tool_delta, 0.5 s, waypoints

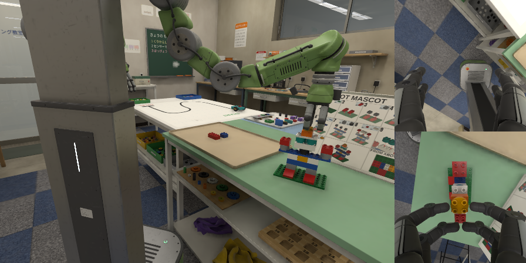R 384 194 650, 0 100 -1, 56 0 83, 32, tips 19 -25 130, 18 24 131, -18 10 126, -18 -9 126. L -425 128 1182, 0 100 0, 96 0 -27, 126, tips 18 74 147, 18 -74 147, -18 -74 147, -18 74 147. Base. Camera 369, 0 30 95, 100 -1 0

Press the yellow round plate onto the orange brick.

R501500479499500500527t500487508i500516509m500527513r500472513 L500500500500500500500 B500500500
